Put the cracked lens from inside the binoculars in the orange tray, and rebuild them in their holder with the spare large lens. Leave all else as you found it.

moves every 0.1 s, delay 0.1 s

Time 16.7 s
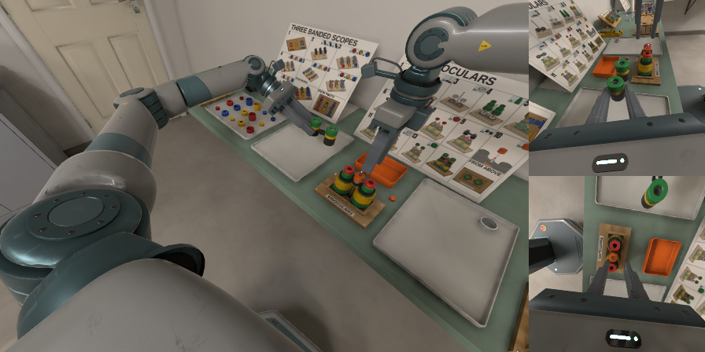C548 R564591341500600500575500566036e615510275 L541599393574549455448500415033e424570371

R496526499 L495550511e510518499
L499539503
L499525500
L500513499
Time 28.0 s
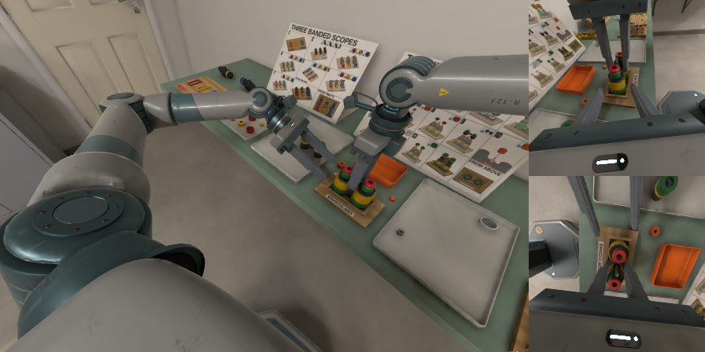C548 R563604341500600500576500565022e615516277 L547604354574550455447500415064e414569368

hold
hold
R500493499
R500483499
R500473499
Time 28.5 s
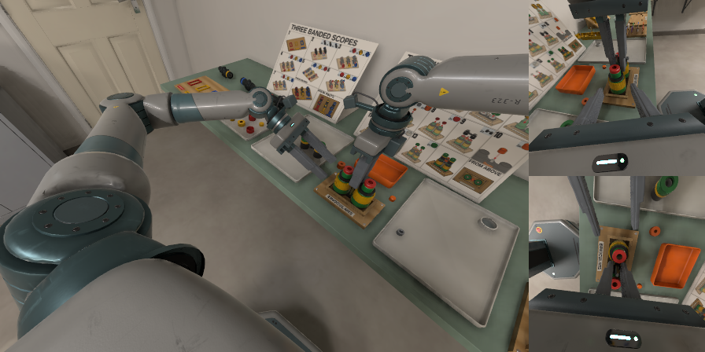C548 R562603341500600500576500565017e615515277 L547604354574550454447500415064e414569368

R500467499
R500462498
R500457499
R509464505
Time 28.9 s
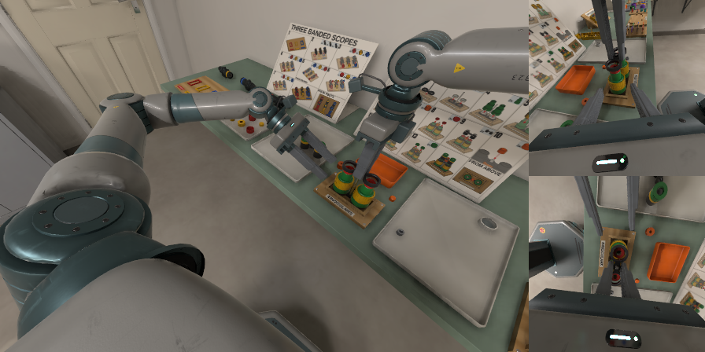C548 R562592341500600500576500565017e615510275 L547604354574550454447500415064e414569368

R522483517
R534508526
R540530531e502528512
R538545529
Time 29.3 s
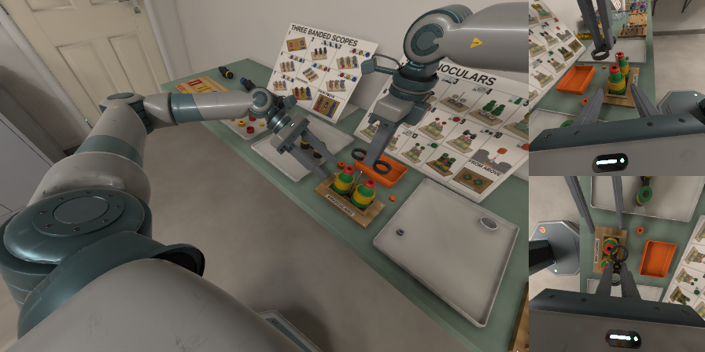C548 R571590348499600499576501565017e615512276 L547604354574550455447500415064e414569368

R530556524
R521561516
R511563509
R505557503
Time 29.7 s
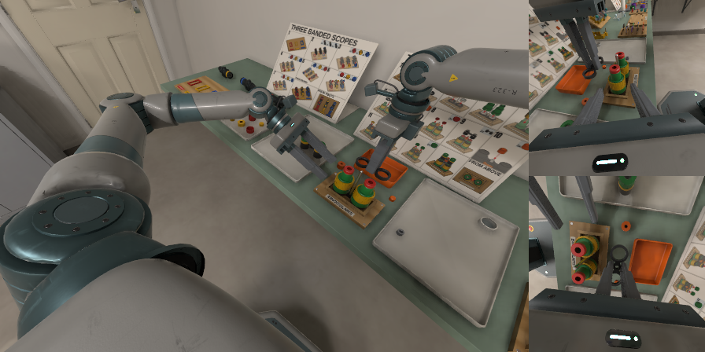C548 R579609355500600499576501565017e616524280 L547604354574550455447500415064e414569368

R502544500
R501528499
R500514498
hold
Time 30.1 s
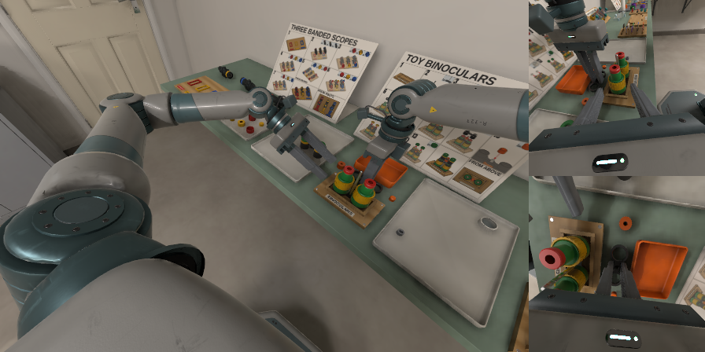C548 R579620355500600500576500565017e616530281 L547604353574550455447500415064e414569367

hold
hold
hold
R500500499500500500513
hold
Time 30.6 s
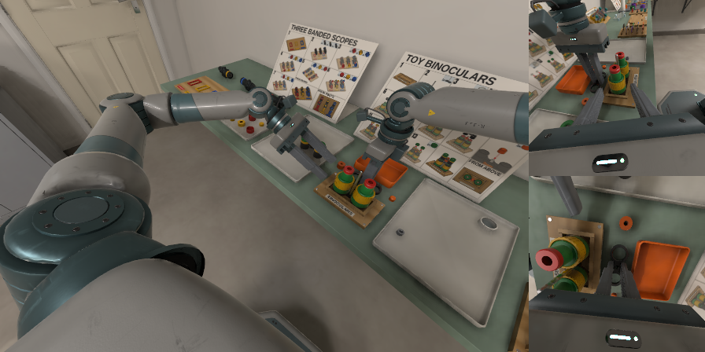C548 R579621355500600500576500565017e616531281 L547604354574550455447500415064e414569368

hold
hold
R500490498 L506503495
R500475498 L515509489
R499456498 L524516483
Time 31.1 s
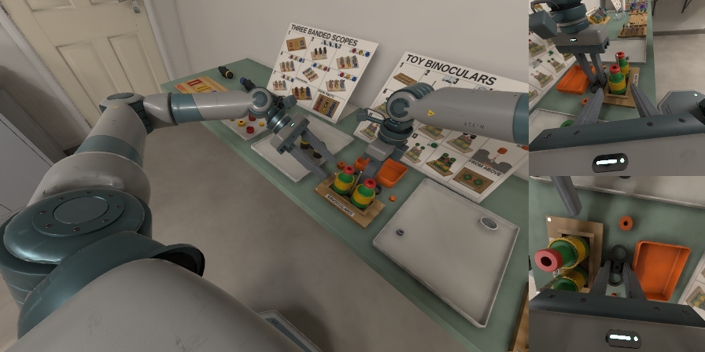C548 R579620355500600500576500565030e616530281 L548604353574550455447500415064e415570368

R498440497e496467494 L529519480
R493432493e494461492 L528518481
R485429487e493458490 L522514484
R475434478e493459489 L515508489
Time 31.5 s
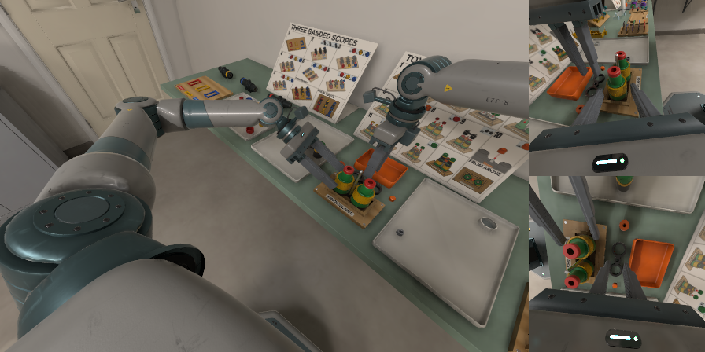C548 R578605354500600500576500565030e616522279 L555610348573550454447500415064e421573370

R465442469500499500500 L508504494
R461465466
R465497468 L502500498500500500500
R474521477
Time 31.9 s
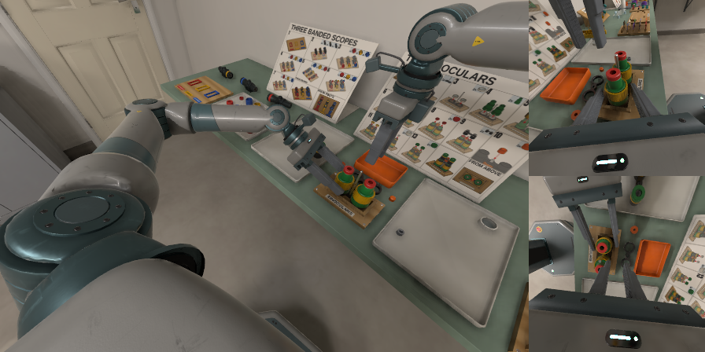C548 R568586346500600501575499566030e614508274 L559612346573550454447500415064e425575371

R485531486
R493525493499500501500
R497514496
hold
